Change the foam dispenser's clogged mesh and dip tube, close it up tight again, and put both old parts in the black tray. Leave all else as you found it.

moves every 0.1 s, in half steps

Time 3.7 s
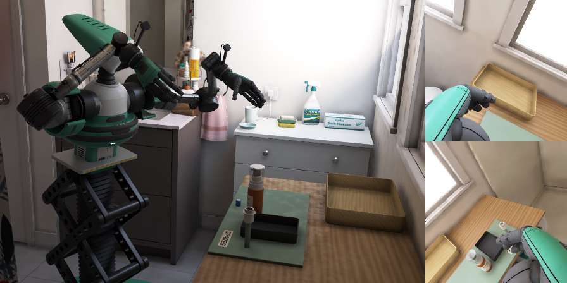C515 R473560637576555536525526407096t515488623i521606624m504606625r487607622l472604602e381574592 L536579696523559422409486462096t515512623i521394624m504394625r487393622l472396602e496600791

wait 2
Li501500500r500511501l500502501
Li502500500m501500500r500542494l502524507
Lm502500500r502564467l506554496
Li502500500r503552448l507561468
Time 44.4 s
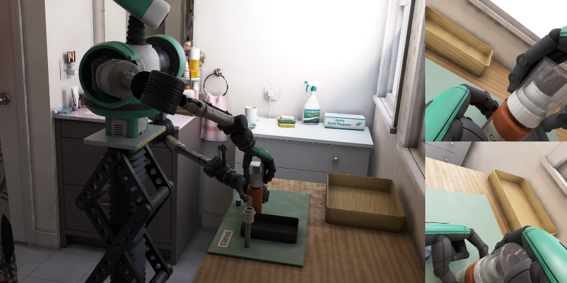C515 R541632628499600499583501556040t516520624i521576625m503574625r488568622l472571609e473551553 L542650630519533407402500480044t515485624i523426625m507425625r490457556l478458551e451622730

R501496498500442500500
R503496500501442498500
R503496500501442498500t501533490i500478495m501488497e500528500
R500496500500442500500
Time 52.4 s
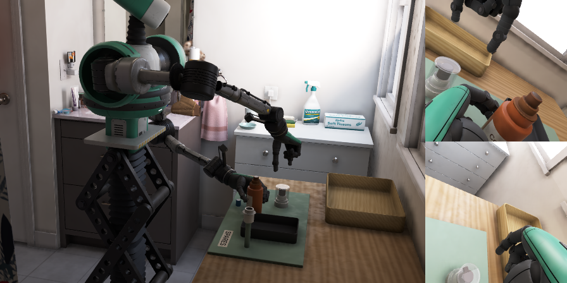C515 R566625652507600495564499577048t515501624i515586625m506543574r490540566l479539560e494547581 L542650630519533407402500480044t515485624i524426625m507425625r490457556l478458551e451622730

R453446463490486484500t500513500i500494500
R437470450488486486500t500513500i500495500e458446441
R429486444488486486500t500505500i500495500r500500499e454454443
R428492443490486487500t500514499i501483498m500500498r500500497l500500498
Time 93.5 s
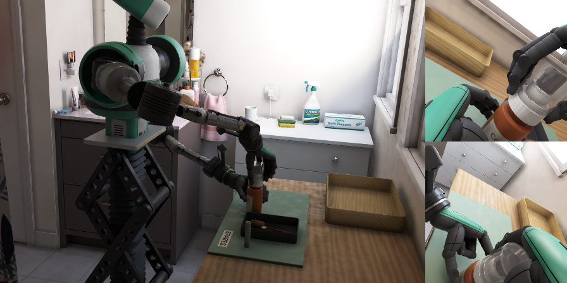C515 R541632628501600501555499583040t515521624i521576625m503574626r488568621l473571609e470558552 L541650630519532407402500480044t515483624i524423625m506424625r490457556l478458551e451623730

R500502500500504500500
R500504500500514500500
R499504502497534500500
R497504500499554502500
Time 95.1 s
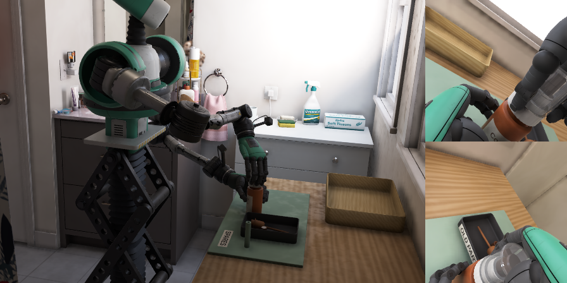C515 R541632628500600499539499408040t514520624i521576625m504574626r488568621l473571609e488575579 L541650631519532407402500480045t515483624i524423625m506423625r490457556l478458551e451622730

hold
hold
Rt503524494i499484497m500491497e504488498
R502502501503500500500t500507499i499495499m500497499
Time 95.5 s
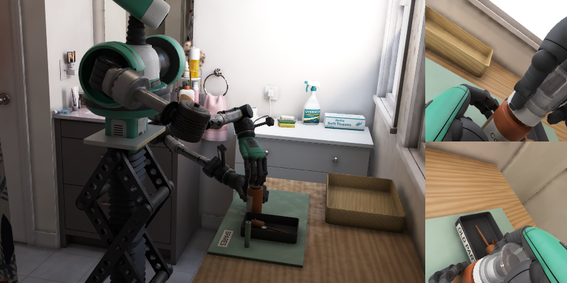C515 R541632628500600499537499407040t515520624i521576625m505574625r488568621l473571609e489574580 L541650630519532407402500480044t515483624i524423625m506423625r490457556l478458551e451623730

R500500500503498500500t500499500i500501500m500501500r500501500l500501500e504484495
Rt500499500i500502500m500502500r500502500l500502500e504482495
R500500500500494500500t500499500i500502500m500502500r500503500l500503500
R500500500500482500500t500498500i500502500m500502500r500503500l500503500
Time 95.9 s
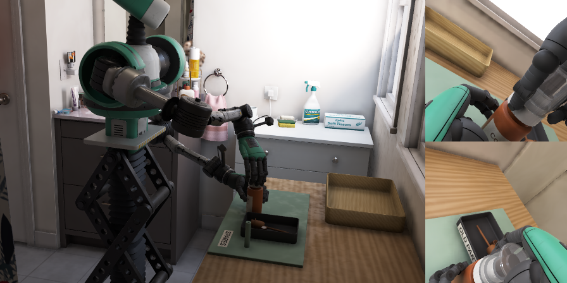C515 R541632628500600500540500408045t515518624i521578625m505577625r488570621l473572609e489571579 L541650630519532407402500480044t515483624i524423625m506423625r490457556l478458551e451622730

R501500498500444500500t500493500i500506500m500506500r500508500l500508500
R501500498500404500500t500492500i500508500m500508500r500512500l500512500
R500500497500386500500t500494500i500505500m500505500
R498498499502384501500t500498500i500501500m500501500r500506500
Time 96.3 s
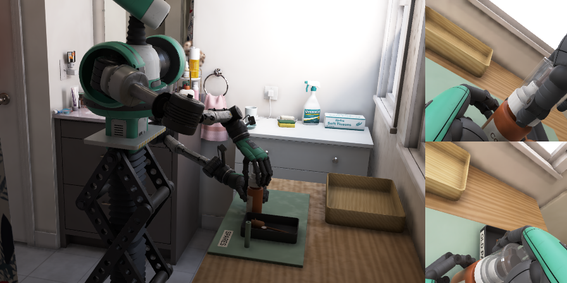C515 R541633628500600500585500447059t515511624i521586626m505584625r488581622l472584609e483567566 L541650630519532407402500480045t515483624i524423625m506423625r490457556l478458551e451622730

R497498500502384501500i500497500e442464428
R500498500501386498500
R500498500501398498500
R500498497503410500500e476464476
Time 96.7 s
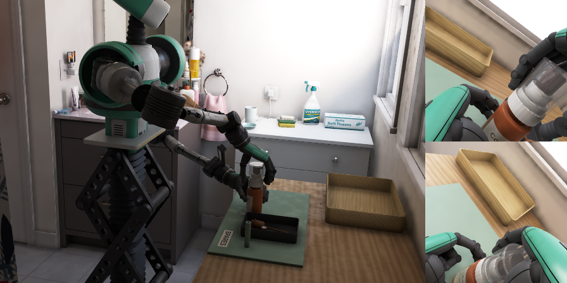C515 R541633628500600499596501526058t515510624i521583626m505583626r488583622l472585609e472560554 L541650630519532407402500480044t515483624i524423625m506423625r490457556l478458551e451622730

R501500498502418501500
R504498498501426498500
R504498498501434498500
R504498498502436501500
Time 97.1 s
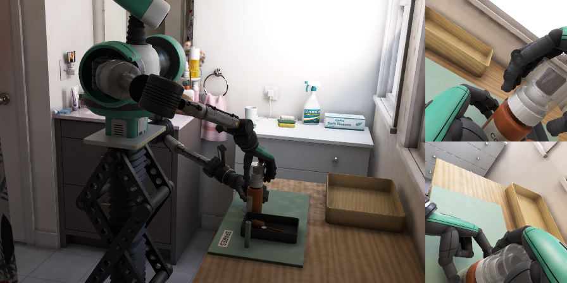C515 R541633628500600499567501574057t515510624i521583626m505583626r488583622l472585609e472553553 L541650630519532407402500480044t515483624i524423625m506423625r490457556l478458551e451622730

R503500500502434501500
R502498501503428500500e516528515
R500498500501424498500
R500500500500414500500
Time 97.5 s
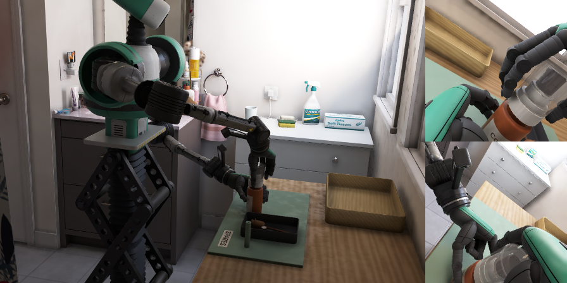C515 R541632628500600500521500598057t515510624i521583626m505583626r488583622l472585609e475558556 L541650630519532407402500480045t515483624i524423625m506423625r490457556l478458551e451623730

R500500500500400500500
R502500501500388500500e565516579
R502500501500384500500
R502498501497384500500
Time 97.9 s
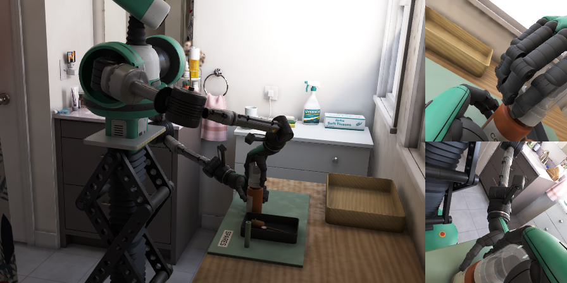C515 R541632628500600501445500583057t515510624i521583626m505583626r488583622l472585609e488563571 L541650630519532407402500480045t515483624i524423625m506423625r490457556l478458551e451623730

R500500500497382500500e554496606
R500500500497382500500
R500500500497384500500
R501500498497410500500e518486561
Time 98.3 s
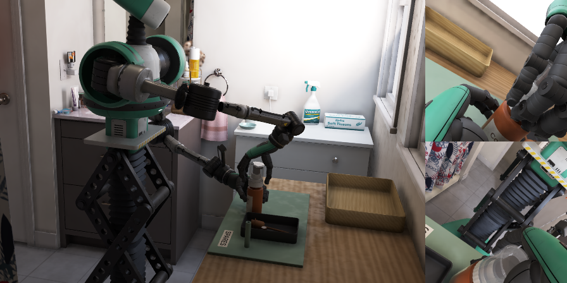C515 R541632628500600501401499512057t515510624i521583626m505583626r488583622l472585609e497563592 L541650630519532407402500480045t515483624i524423625m506423625r490457556l478458551e451622730

R502498497496454499500
R502498497
hold
hold
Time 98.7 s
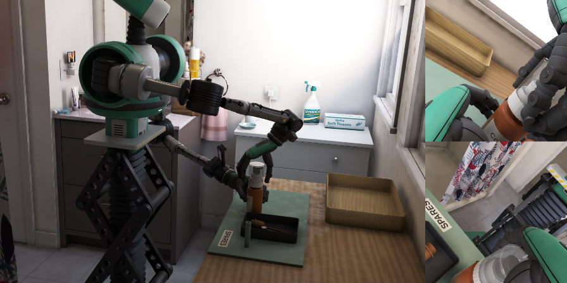C515 R541632628500600500400500491057t515510624i521583626m505583626r488583622l472585609e498561595 L541650630519532407402500480045t515483624i524423625m506423625r490457556l478458551e451622730

hold
R500500500500502500500t500503500i500497500m499497500r500497500l500498500
R500500500t500505500i500495500m499495500r500495500l500495500
Rt500505500m500495500r500495500
R500500500500502500500t500505500i500495500m500495500r500495500l500496500
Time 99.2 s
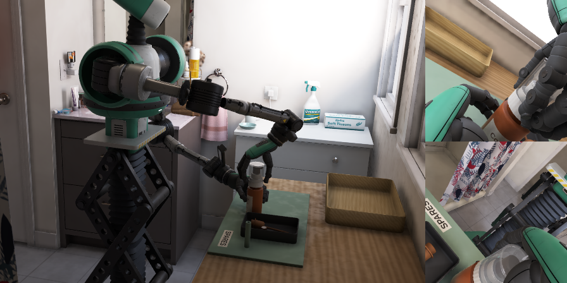C515 R541632628500600500400500492049t515514624i521579626m504579626r488579622l472581609e498561595 L541650630519532407402500480045t515483624i524423625m506423625r490457556l478458551e451622730

Rt500504500i500495500m500495500r500495500l500496500
R500500500500502500500t500499500i500495500m500495500r500495500l500496500
Ri500499500m500495500r500495500l500496500
R500500500500510500500t500501500i500499500m500499500r500495500l500495500
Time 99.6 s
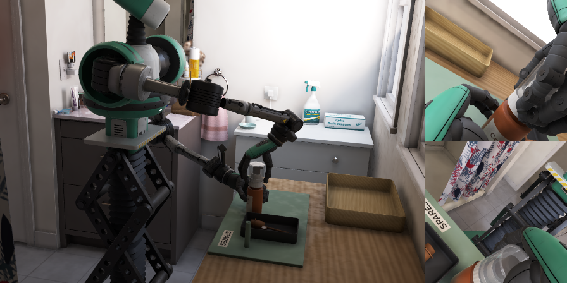C515 R541632628500600500400500494045t515514624i521575626m504574626r488573622l472576609e498561595 L541650630519532407402500480044t515483624i524423625m506423625r490457556l478458551e451622730

R501500498501550498500t501515498i499493499m500497499l500495500
R501500498501592498500t502528494i499485497m500493498
R501502498500612500500t504536489i499480495m500490496e471508418
R501500498500616500500t504534490
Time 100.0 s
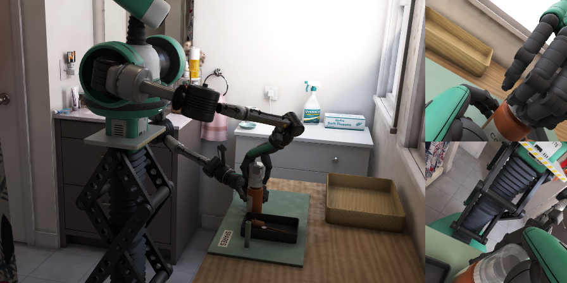C515 R541632628500600499412501548040t514519624i521575626m504574625r488569622l472571609e494563584 L541650630519532407402500480045t515483624i524423625m506423625r490457556l478458551e451622730

R498500499500618500500t504534489i499478494m501487496r500497500l500497500e447500397
R497500500501618498500
R498500499501618498500e431488404
R498500499503614500500
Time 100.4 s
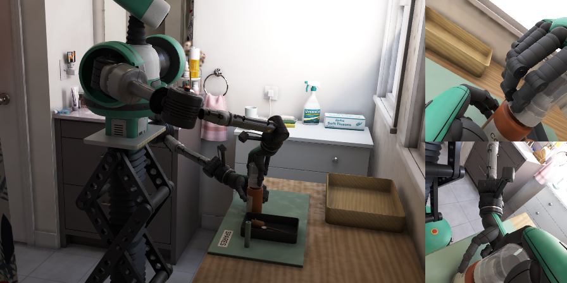C515 R541633628500600498480502598040t514519624i521575625m504573625r488567622l472569609e482562563 L541650630519532407402500480045t515483624i524423625m506423625r490457556l478458551e451622730

R500500500503600500500e449470442
R499500502501584498500e469452462
R499500502500576497500
R500500500501566498500
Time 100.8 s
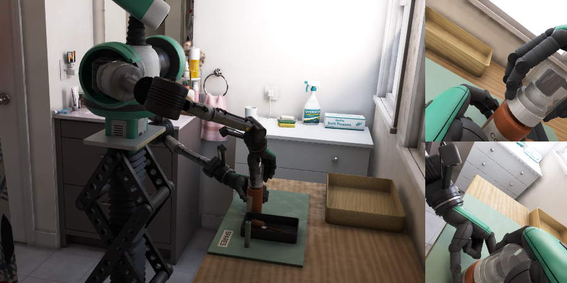C515 R541633628500600499545501589040t514519624i521575625m504574625r488567622l472569609e474553554 L541650630519532407402500480045t515483624i524423625m506423625r490457556l478458551e451623730

R499500502500558500500e503442502
R497500500500554500500t505531491i500479495m500488497 Le497496495
R497500500502552501500t505532491i500478495
R499500502500560503500t506534489i499477494m501487496
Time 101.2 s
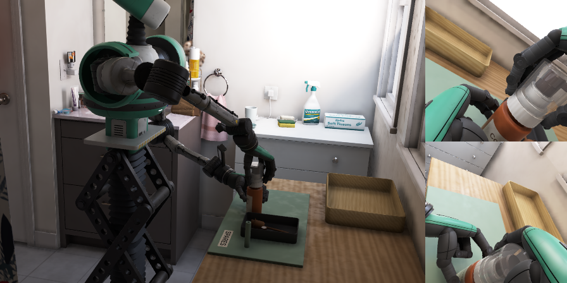C515 R541632628500600500577500564040t514519624i522575626m503573625r488567622l472569609e474545555 L541650630519532407402500480045t514483624i524423625m506423625r490457556l478458551e451622730

R500502500499574502500t505534489
R500502500500584500500
R501502498500598500500e527542527
R502502501499610502500
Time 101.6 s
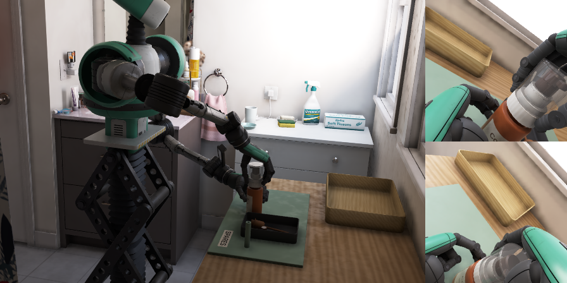C515 R541633628500600501600500508040t514519624i521575626m504573625r488567622l472569609e476554556 L541650630519532407402500480045t515483624i524423625m506423625r490457556l478458551e451622730

R502500501497616500500e559536567
R500500500497618500500e560534578
R500500500499618502500
R499500502499614502500e543540580 Lt504457484i497523495
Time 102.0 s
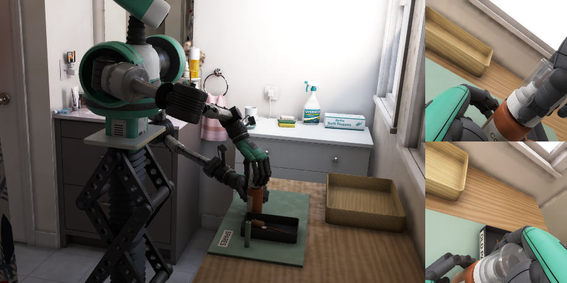C515 R541633628501600501571500429040t514519624i521575626m504573625r488567622l472569609e487562571 L542650630519532407402500480045t515483624i524423625m506423625r490457556l478458551e451622730

R499500502499578502500
R499498502498534503500
R497498500
Rt504528492i499480495m500489497
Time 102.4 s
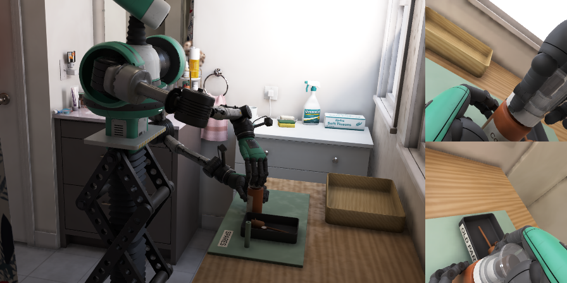C515 R541633628500600500542499409040t515519624i521575626m504573625r488567622l472569609e491565579 L542650630519532407402500480045t516483624i524423626m506423625r490457556l478458551e451623730

Rt504524494i499483496m500491498
hold
Rt503524494
hold
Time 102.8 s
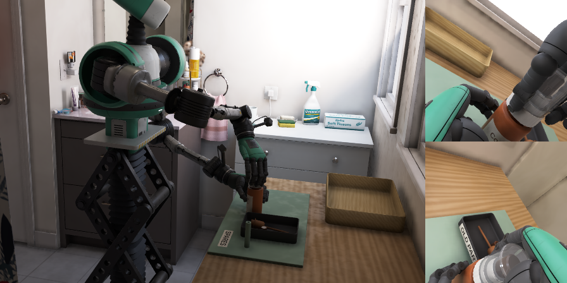C515 R541633628500600499542499409040t516519624i521575626m503573626r488567622l472569609e491565579 L542650630519532407402501480045t516483624i524423626m506423625r490457556l478458551e451622730

hold
Rt501515497i500489498m500495498
R500498500502498501500t500503500i500498500m500499500
Rt500499500i500501500m500501500r500501500l500501500
R500498500501498498500t500499500i500501500m500502500r500502500l500502500
R499498502501494498500t500499500i500502500m500502500r500503500l500503500
